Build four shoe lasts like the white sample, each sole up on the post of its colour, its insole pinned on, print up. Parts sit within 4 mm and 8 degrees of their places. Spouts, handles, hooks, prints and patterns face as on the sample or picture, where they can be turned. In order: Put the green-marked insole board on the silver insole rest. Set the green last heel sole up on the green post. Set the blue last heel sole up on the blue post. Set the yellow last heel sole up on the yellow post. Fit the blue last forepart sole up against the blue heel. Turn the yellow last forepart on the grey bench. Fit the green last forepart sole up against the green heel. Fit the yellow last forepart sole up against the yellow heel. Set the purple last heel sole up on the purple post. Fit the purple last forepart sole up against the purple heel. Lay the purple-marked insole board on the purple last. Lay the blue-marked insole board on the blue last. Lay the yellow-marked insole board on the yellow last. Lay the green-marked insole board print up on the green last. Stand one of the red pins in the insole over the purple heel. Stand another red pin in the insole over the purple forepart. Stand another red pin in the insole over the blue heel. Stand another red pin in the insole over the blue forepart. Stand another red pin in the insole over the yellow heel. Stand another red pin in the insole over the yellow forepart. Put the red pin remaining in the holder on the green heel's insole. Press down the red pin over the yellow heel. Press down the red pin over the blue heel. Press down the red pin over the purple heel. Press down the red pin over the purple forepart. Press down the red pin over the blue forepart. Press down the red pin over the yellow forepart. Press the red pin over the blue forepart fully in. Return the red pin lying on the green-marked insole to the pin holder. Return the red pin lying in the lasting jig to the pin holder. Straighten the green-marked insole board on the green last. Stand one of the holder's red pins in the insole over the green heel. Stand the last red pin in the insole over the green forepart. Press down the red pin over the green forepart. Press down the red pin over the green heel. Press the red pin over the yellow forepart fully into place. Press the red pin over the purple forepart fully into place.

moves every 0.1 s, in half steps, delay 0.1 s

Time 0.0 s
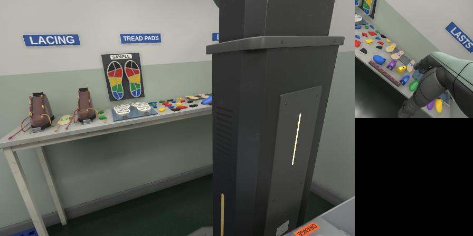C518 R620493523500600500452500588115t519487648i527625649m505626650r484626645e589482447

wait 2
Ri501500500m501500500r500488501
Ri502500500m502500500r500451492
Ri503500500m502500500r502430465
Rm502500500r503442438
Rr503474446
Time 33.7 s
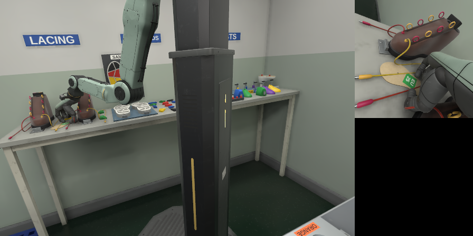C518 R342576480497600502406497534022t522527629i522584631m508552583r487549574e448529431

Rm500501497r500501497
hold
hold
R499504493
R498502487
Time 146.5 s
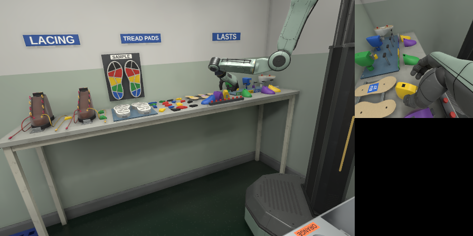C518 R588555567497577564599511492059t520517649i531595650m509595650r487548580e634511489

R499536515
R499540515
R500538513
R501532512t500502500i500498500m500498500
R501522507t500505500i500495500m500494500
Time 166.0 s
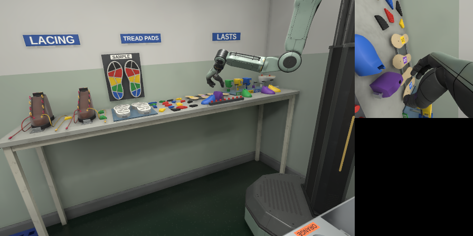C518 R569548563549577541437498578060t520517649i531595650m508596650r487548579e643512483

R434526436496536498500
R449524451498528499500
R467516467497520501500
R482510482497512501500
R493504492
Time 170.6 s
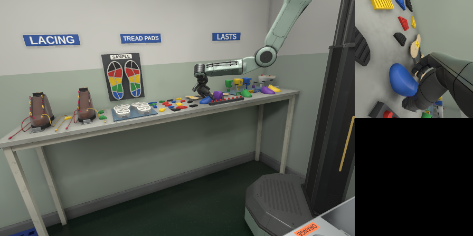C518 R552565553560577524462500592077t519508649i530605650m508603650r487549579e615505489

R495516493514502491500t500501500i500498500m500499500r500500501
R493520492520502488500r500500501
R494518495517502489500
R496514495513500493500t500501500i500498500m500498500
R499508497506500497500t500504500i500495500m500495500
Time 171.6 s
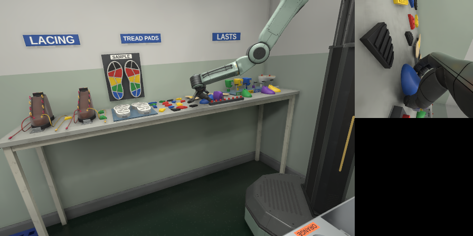C518 R551570552567565535463489592060t518516649i530596650m508594650r487549580e604500488

Ri500501500m500495500
Rt501501500i500499500m501500500
Rt502516498i500493499m500495498r500500498
Rt503531494i499486498m500489496r500500496
Rt504539490i499481497m499483494
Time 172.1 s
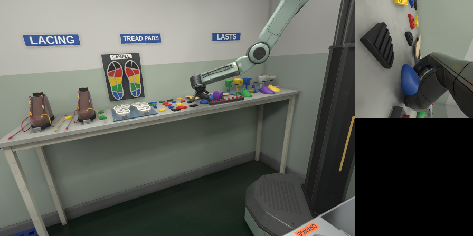C518 R551570552567565535463489592056t518517649i530595650m508590650r487549580e605500488

Rt504537491i499481497m499482495r500500496
R503500499t504537491i499478497m499480495r500500497
R503490499r500500497
R500478500m499481494r500501497
R498470499495498504500
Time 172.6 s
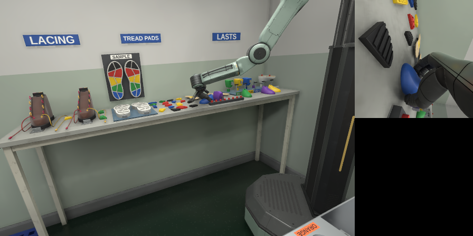C518 R552570552567565535463489592052t518520648i531593650m508588650r487549574e605500488

R498470499491496509500t505538490m500486495r500501497
R497476501484494518500
R496482503475492525500r500501497
R496486503470490532500
R495490502465488536500
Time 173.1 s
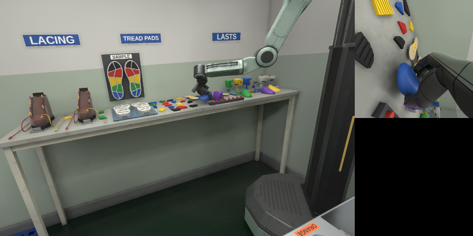C518 R550564551556577529459496591049t518520648i531592650m508585649r487550569e616505487

R495492502462488539500r500501499
R495492502463488540500
R495494502463488540500
R494498503462486539500
R494498503463486540500
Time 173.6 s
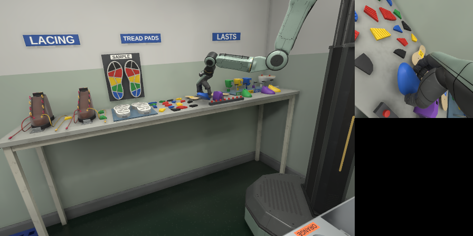C518 R548562551526596506449509585049t518520648i531592650m508585649r486551568e631510489

R494498503464488538500
R494500503464488538500
R494502503464488538500
R494504503464490535500
R493506505464490535500
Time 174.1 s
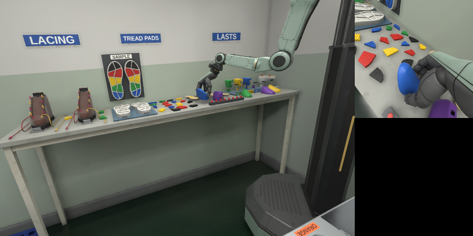C518 R544562550491596473434515573049t518520648i531592650m508585649r486552568e638511492

R493508505469490533500
R495512502474492527500
R496514503481494519500
R499518502
R501518498496500503500
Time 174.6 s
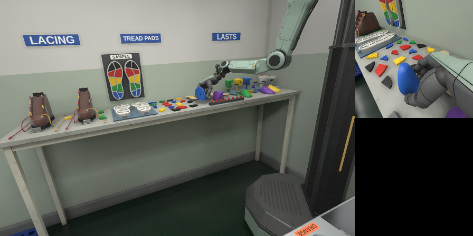C518 R541563550468577445422513562049t518520648i531592650m508585649r486552568e638510498

hold
R500500500
hold
hold
R501506503499494502500
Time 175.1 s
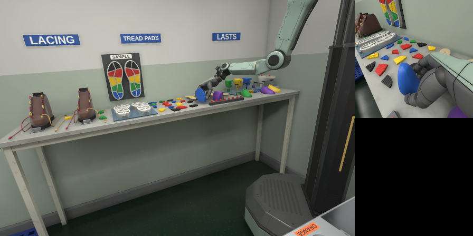C518 R541566549468576443422513562049t518520648i531592650m508585649r486552568e638510499

R503512504500488504500t506537490i497480496m499487496
R502516505499486506500
R503516504499488506500t504529494i498485497m500490497
R503508504t501510499i500495499m501497499
R502504501500498500500t499500500i501500500m500501500
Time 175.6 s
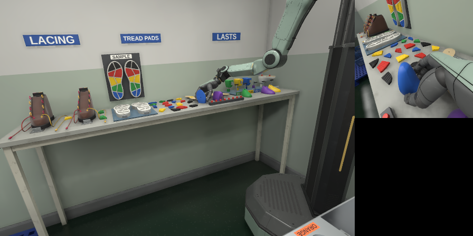C518 R541569550470574440416510554049t519520648i530592650m508585649r486552568e636508503

R501504498t499500500i501501500
Rt499500499m500501500
Ri500501500m500502500
Rt500498500i500503500m500504501
Rt501494500i500506500m499511501r500499503
Rt501492501i500509500m499518502r500497507
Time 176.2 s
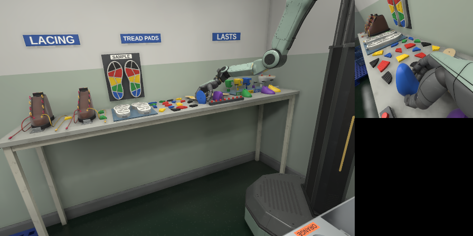C518 R542569550470574440416509553053t518518648i531595650m509586648r486552568e635508504

Rt501493500i500508500m499521501r500497508
Ri500504500m499519501r500499507
Rt500499500i499500500m499515501r500500505
R498506499502500496500i500498500m498511501
R499504497505498494500r500500502
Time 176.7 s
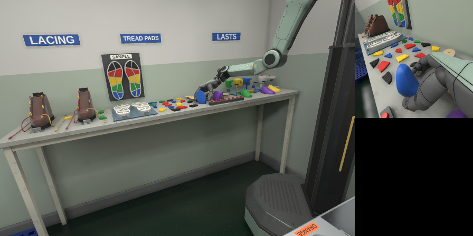C518 R542568550470574440416509553076t519509648i531604650m509605649r487549578e635508504

R497500494513498489500i500499500m498506502
R495496493524498481500m498504502
R494492490534496475500m498501502
R493486487543494470500m499499501
R491484486546492468500m500496500
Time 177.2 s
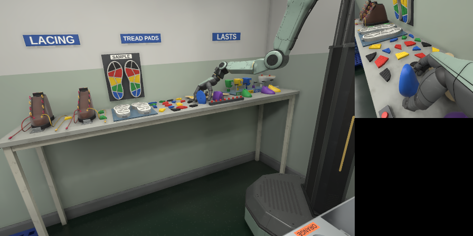C518 R541568550479584451416509553078t519510649i531602650m508610650r487549579e636509499

R490480488547492470500m501493499
R490482488547494470500m501494499
R491486486547494470500
R491486486547492470500
R493488487548492469500m500499500
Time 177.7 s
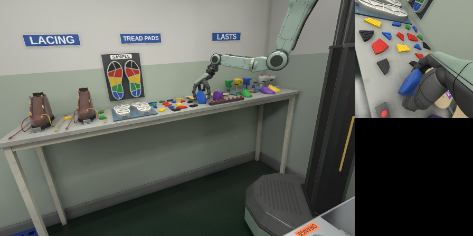C518 R540564548511599496416511552074t519510649i531602650m508603650r487549579e634510491

R493490487548494469500
R493492487545494470500
R493494487545492470500
R492496489547492470500
R494502490547492470500
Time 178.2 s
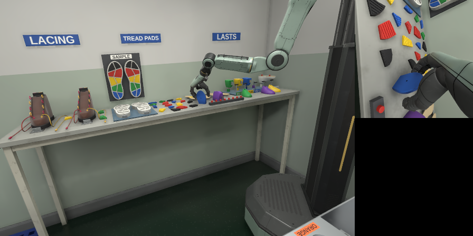C518 R540561547537584540416513552073t519510649i531602650m508602650r487549579e628509486

R496514491546494468500
R496524491544494471500
R495532493536494478500
R498536495527496483500
R499528497518496487500
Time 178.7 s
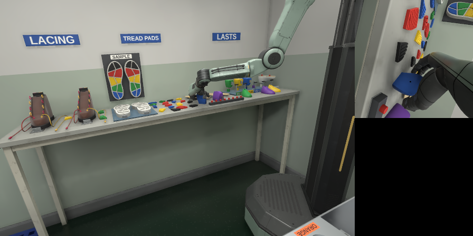C518 R539564546552548570416513553073t519510649i531602650m508602650r487549579e618507482

R499516497511498492500
R500508500506500497500
hold
hold
hold
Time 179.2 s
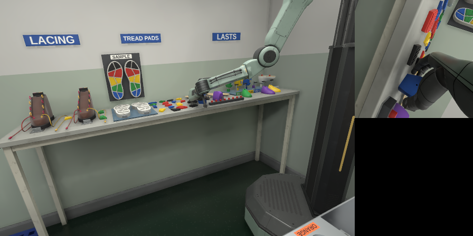C518 R539567545554536576416514553073t519510649i531602650m508602650r487549579e612504481

R500500496497498501500t501502500i500498500m500498500
R498500490t501505500i500495500m500495500
Rm500495500
Rt500505500i500495500m500495500
Rt500504500i500495500m500495500
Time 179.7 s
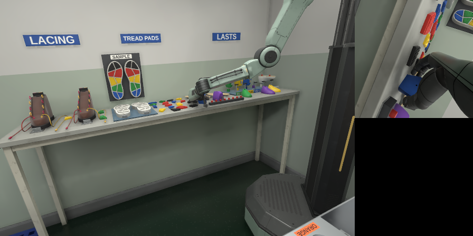C518 R538567544553538576416514552067t520513649i531599650m508599650r487549579e613505481

Rt500499500i500495500m501500500
Ri500495500
Rt500501500i500499500m500499500
Rt501516499i500495499m499492498r500500499
Rt502531495i499488498m499485496r500500496
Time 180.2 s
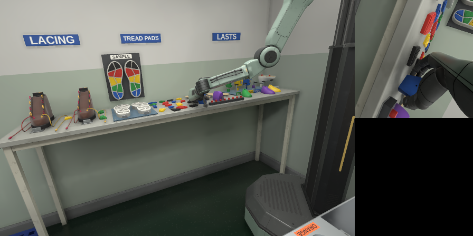C518 R538567544553538576416514552062t520513649i531593650m508597650r487549579e613505481

R500496500t503540491i498482497m499481495
R500484500r500500496
R502470501t502539491i498480496m500479495r500500497
R511458508500504504500i498479496r500500497
R525446517502510510500m500480495r500501497
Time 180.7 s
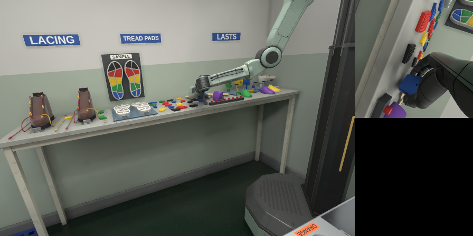C518 R539563544553538576416514552057t520517649i531592650m508595650r487549574e615505481

R542434531502516517500
R557426546502524526500r500501497
R572426556504530531500
R582430563507534535500r500501497
R591448568506536539500
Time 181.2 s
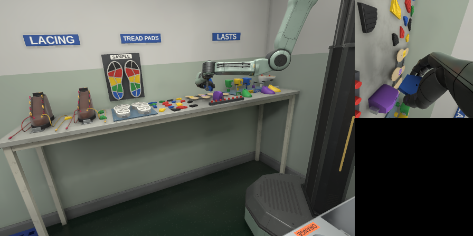C518 R554545555557550565428494569057t520517649i531592650m508595650r487550570e628510482

R598468572506538541500
R599478574506540541500
R599480574506540541500
R601482575505540543500
R602482573506540544500
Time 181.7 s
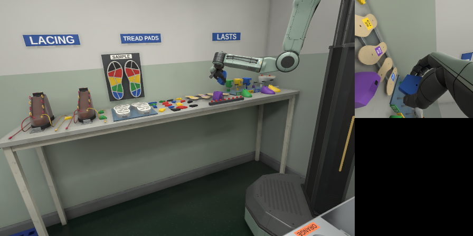C518 R578538572554569548460471587057t520517649i531592650m508595650r487551568e641512484

R602480573507540542500
R602482573506540541500
R603482574505540543500
R602482573505540543500
R603484574507540542500
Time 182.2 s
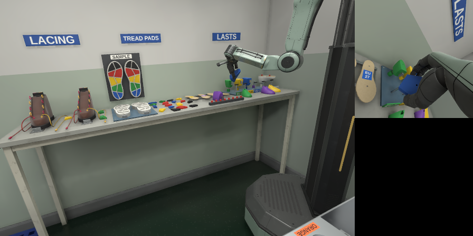C518 R606534592536588533510461592057t519517649i531592650m508595650r487551568e646513485

R603488574507540542500
R604494573505540543500
R606500573505540543500
R606502573506540541500
R602504572506540541500
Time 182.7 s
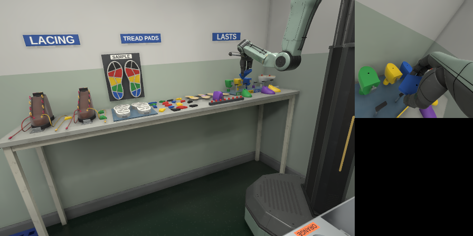C518 R634532611508596528557473577057t519517649i531592650m508595650r487551568e647512494

R596504566505536539500
R587504559504532536500
R568504547503528529500
R548506534503520520500
R524512524502512510500
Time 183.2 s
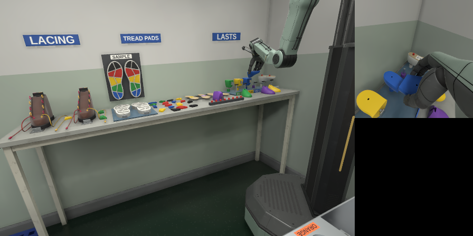C518 R658533629482593533585498552057t519517649i531592650m508595650r487551568e651509508

R505518516
R500514509
hold
hold
hold
R497502501503500504500
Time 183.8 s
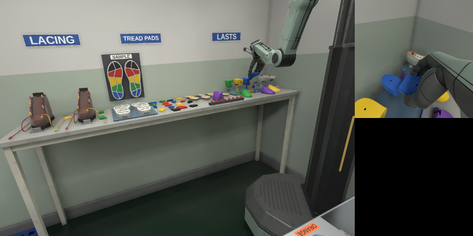C518 R660536632481592534587500549057t519517649i531592650m508595650r487551568e652508511

R497506501505500507500
R499508502505502507500
R500508500504502505500
R500510500
R499510502
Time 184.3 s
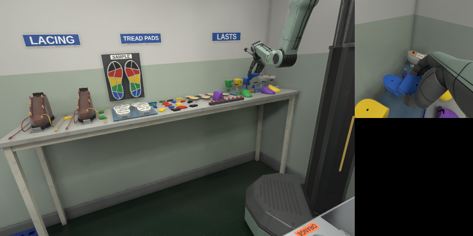C518 R660538632477590537587502548057t519517649i531592650m508595650r487551568e652508509

R498510504
R497514505
R497516505
R496518507t505540490i498481496r500501499
hold
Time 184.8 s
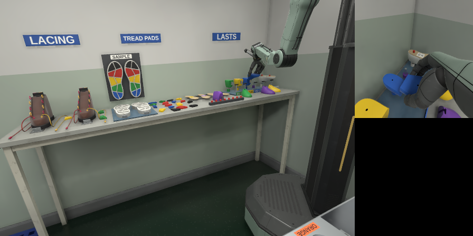C518 R660539633477590538587502548056t518517649i530591650m508594650r487551568e652508509

hold
R499498497t504534491
hold
hold
hold
R500500500t502526495i499486498m500487497
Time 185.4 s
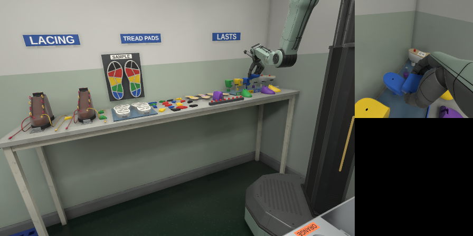C518 R659542633477590538588502548051t520521648i530590649m508592649r486552567e652508509

Rt501509499i500495499m500496499
R501498498t500499500i500501500m500501500
hold
Ri500501500
Rt500500499m500501500
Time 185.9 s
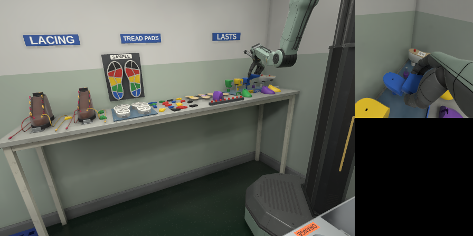C518 R659542633477590538587502548055t520519648i530592650m508594650r486552567e652508509

Rt500498500i500503500m500503500
Rt500493500i500507500m500507500r500499504
Rt500490500i500511500m500510500r500498506
Rt500492500i500508500r500499506
Rm500503500r500499507
Rr500499506
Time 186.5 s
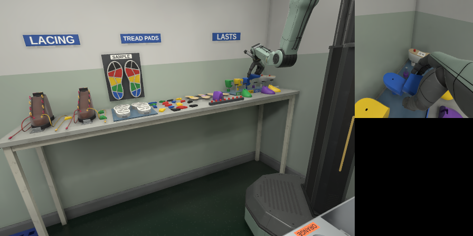C518 R659541633477590538587502548074t519510648i530602650m508604650r487550573e652508509

R500496500t500500501m500499500r500499505
R500482500
R500466500
R500452500
R501448503499500497500
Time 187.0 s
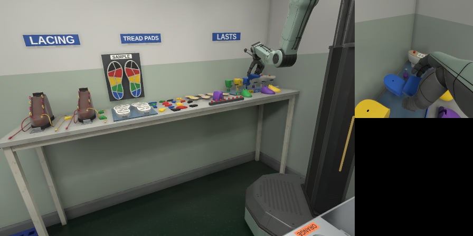C518 R659538633477590538587502548076t519509649i530603650m508604650r487549579e652508510

R509462509494506490500
R517480516488512480500
R526490523483516468500
R532492526480518465500
R528492524481516467500
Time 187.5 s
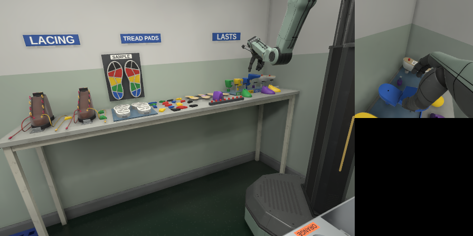C518 R663529635489594533590495543076t519509649i530603650m508604650r487549579e650504520

R520496517486512475500
R511506510492508485500
R502516505
R495516504
R493512505
